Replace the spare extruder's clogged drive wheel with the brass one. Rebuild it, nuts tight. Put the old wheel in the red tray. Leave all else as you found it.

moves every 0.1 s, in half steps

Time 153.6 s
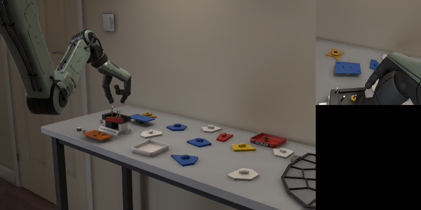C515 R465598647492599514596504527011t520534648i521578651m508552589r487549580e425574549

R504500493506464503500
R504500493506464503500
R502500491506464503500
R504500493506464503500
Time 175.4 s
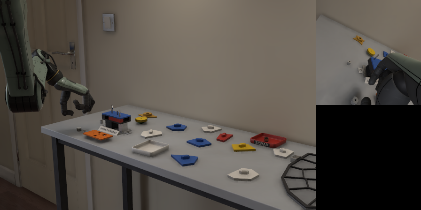C515 R427615651507600502596493528017t522529629i523580631m508552590r487548580e408572553

Rt500502500i500499500
Rt501498499i501496498m500500499r500500499
Rt500498500i500499500m500501500r499500500
R500502500t500503500i500501500
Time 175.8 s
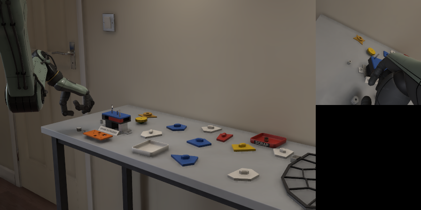C515 R426615651506600502596493528017t522530629i523578630m508552589r486548579e408572553

R500516497t500504499i500498499m500500499r500500499
R498532496t501509497i501492497m500500496r500500497
R499546499t500501500i500501500m500500501r501500500
R500550500m500500502
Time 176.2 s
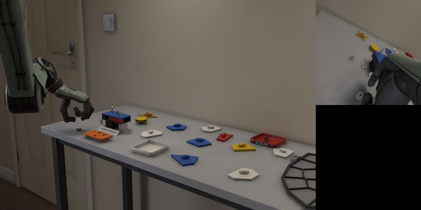C515 R426623651506600502596493528010t522536627i524576629m508552588r487548578e408573552

R500542500r500500502
R500530500
R500524500
R500522500
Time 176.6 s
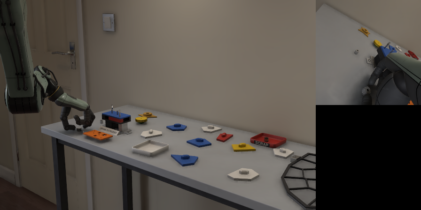C515 R426630651506600502596493528013t522533628i523579630m508552590r486548579e408573552

hold
R500502500
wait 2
R503500500t500503500i500497500
Rt500505500i500496500
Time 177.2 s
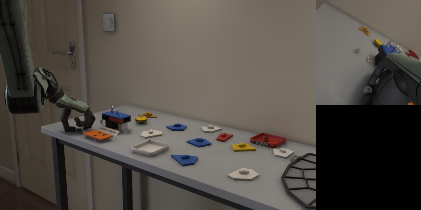C515 R426631651506600502596493528013t522534628i523579630m508552590r486548579e408573552

R501500501i500496500
Ri500496500
Ri500496500
Rt500501500i500496500
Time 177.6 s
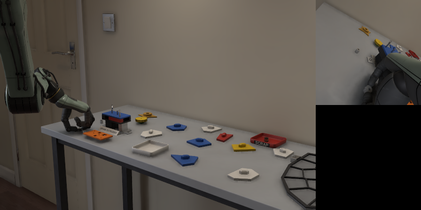C515 R427631651506600502596493528006t522538628i524574630m508552590r486548579e408573552

Rt500502500i500496500
Rt500502500i500495500
Rt500503500
Rt500500499i500499499m500500499
Rt501503498i501498498m500500496r500500497
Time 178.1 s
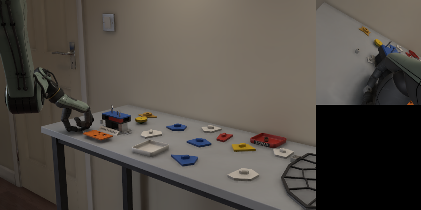C515 R427631651506600502596493528003t522539629i524570631m508552589r486548579e408573552

Ri501497498r500500496
Rt501505498i501496498m500500496
Rt500504499i500496499m500500496r500500497
R500496500m500500496r500500497
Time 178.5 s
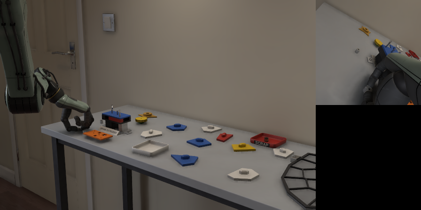C515 R427631651506600502596493528002t523540628i525570630m508553584r486548575e408573552

R500484500m500500496r500500497
R500466500m500500496r500501497
R503438500m500500496r500501497
R507416501
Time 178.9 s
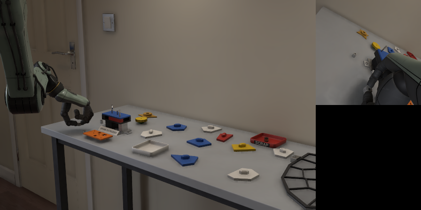C515 R427626651506600502596493528002t522540628i524570631m508553580r486549572e408573552

R516402503m500501497r500501497
R527400506
R543416509499500499500
R562438512r500502499
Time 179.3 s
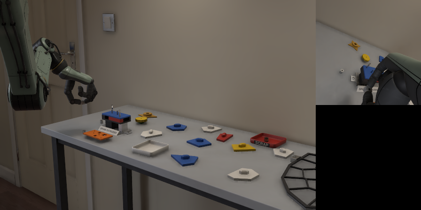C515 R433602652507600502596493528003t522540628i524570631m508554576r486550568e410571555

R580466515
R594490517500498500500
R592510518
R580522515
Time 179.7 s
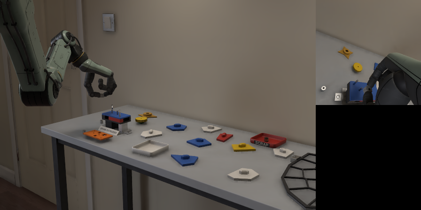C515 R452599655506600502595494529003t522540628i524570631m508554576r486552568e417569559

R550538510
R519548503
R503544500
R499532499
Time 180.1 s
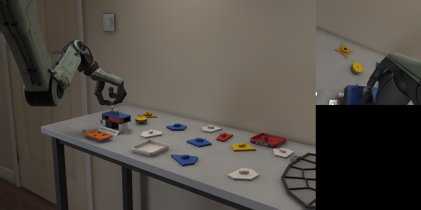C515 R459608656506600502595493529003t522540628i524570631m508554576r486552568e420569558

R500516500
hold
R500500500
hold
hold
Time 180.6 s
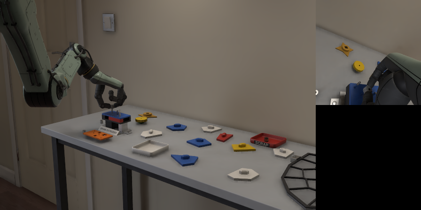C515 R459610656507600502595493529003t522540628i524570631m508554576r486552568e420570558

R499502499
R500506497
R500508500
R500508500
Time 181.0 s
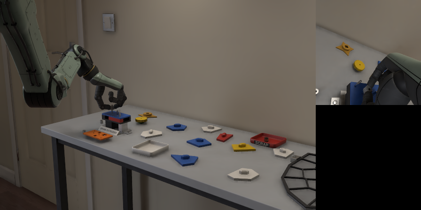C515 R459611656507600502595493529003t522540628i524570631m508554576r486552568e420570557

hold
hold
hold
R500508500
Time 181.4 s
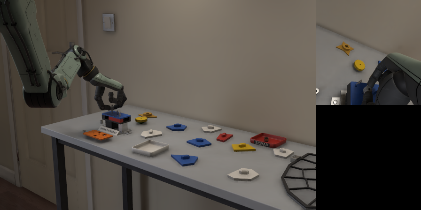C515 R459612656507600502595493529003t522540628i524570631m508554576r486552568e420570557

R500516500
R500516500
R500512500
hold
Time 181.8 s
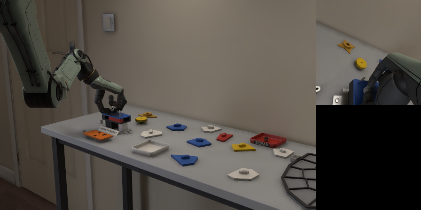C515 R459615656507600502595493529003t522540628i524570631m508554576r486552568e420570557

R500502500
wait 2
Rt501503499i501497498
Rt500501500i500499500
Rt500499500i500501500
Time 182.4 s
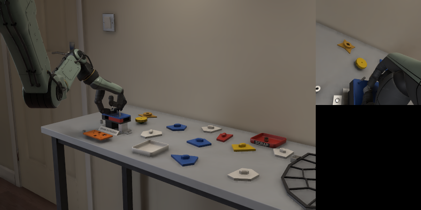C515 R459615656507600502595493529003t522540628i524570630m508554576r486552568e420570557

hold
Rt500499500i500501500
R500498500t500499500i500501500
R501488499t500497500i499503500
R501474499t500494500i499507500m500499504r500498503
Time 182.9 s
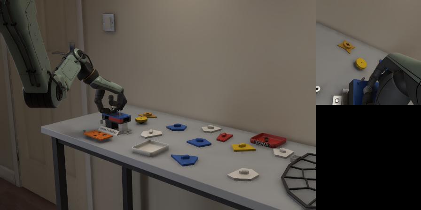C515 R459614656507600502595493529005t522538629i524572631m508554576r486552568e420570557

R500458500t500496500m500499508r500497507
R499448501t500499500m500498509r500497508
R496446507500496500500m500500507r500499507
R491452513500492500500m500500505r500499505
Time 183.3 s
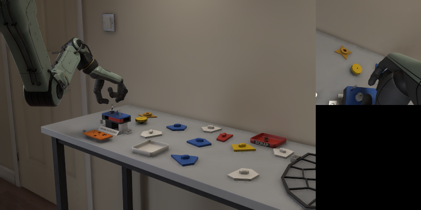C515 R459603657507600503595493530011t522535629i523578631m508552585r486549576e420569559

R482466527499486499500m500501504
R474480538499478499500r500500502
R466490550500470500500
R461502556501468501500
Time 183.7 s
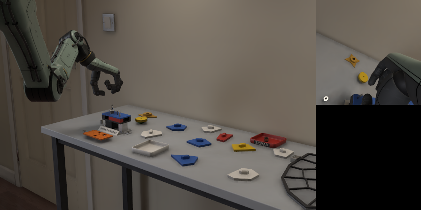C515 R453598665507600503589493546012t522535628i523578631m508553589r486548579e419566563

R465514552501468501500
R471526541500468500500
R476550532500472500500
R483570525501476501500
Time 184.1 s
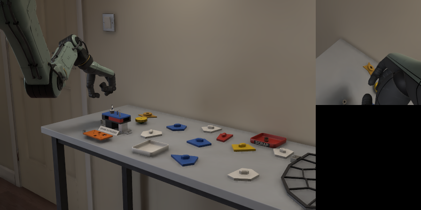C515 R447604675506600503576493565012t522535628i523578631m508553589r486549579e419565565

R491566513501482501500
R497546506501488501500
R500524500
hold
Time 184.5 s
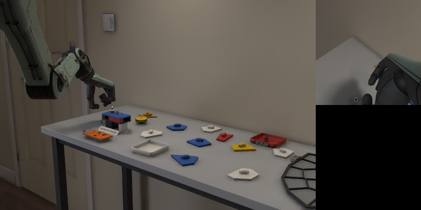C515 R445615677505600504569494572012t522535628i523578631m508553589r486549580e419565564

hold
hold
R501516499
R501534496
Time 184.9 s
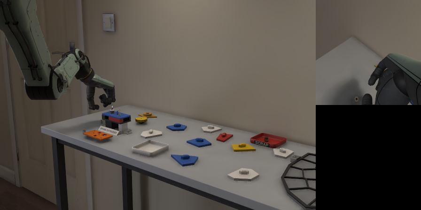C515 R445616677505600504569493572012t522535629i523578631m508553589r486549580e419566564

R500548497
R499550499
R499542499
R501532499
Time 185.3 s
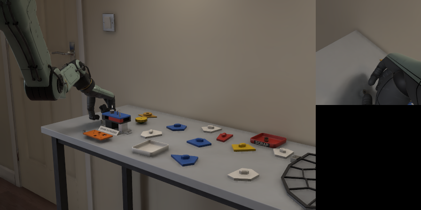C515 R445627676505600504569494572012t522535629i523578631m508553589r486549580e419566563

R500524500
R500520500
R500512500
hold
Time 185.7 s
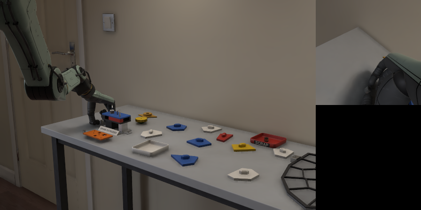C515 R445631676505600504569494572012t522535629i523578631m508553589r486549580e419566564

hold
hold
R501500501t500503500i500496500
R503500503t501505500i501495500
Ri501494500
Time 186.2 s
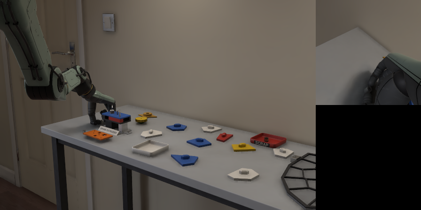C515 R446631677505600504569493572008t522537628i523576631m508553589r486549580e419566564

Rt500502500i501494499
Rt500501500i501495500
Ri501495500
Rt500502500i500495500
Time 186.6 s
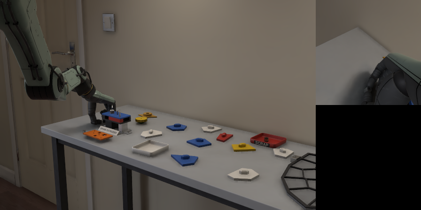C515 R446631677505600504569493572002t522540629i525569631m508553589r486549580e419566564

Rt499500500i500498500
Rt500501499i500499499
R500500500t501504498i501497498m500500496r500500496
hold
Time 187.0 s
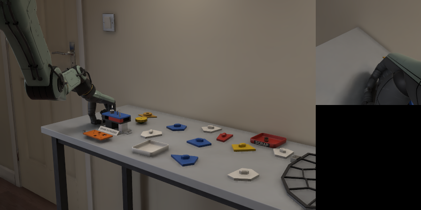C515 R446631677505600504569493572001t522540628i525568631m508553588r486549579e419566564

Rt501505498i501495498m500500496
Rm500500496r500500497
Rt500504499m500500496r500500497
R500496500i500496498m500500496r500500497
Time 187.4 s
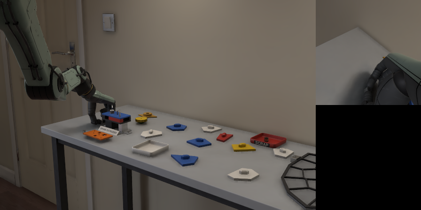C515 R446631677505600504569493572000t522541628i525567631m508553583r486549574e419566564

R500484500m500500496r500501497
R500466500
R501442499m500500497r500501497
R503420497m500501497r500501497
